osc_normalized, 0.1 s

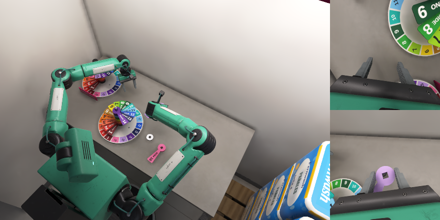R 647 36 164, 61 21 -76, 33 -94 1, 48. L 674 320 103, -15 -22 -96, -85 53 0, 64. Base. Camera 14 -452 1371, 43 31 -84, 58 -82 -1

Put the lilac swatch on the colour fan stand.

[-0.088, 0.091, 0.041, -0.004, -0.002, 0.169, 0.23, 0.003, 0.003, -0.003, 0.000, 0.000, 0.000, -0.17, 0.000, 0.000, 0.000]
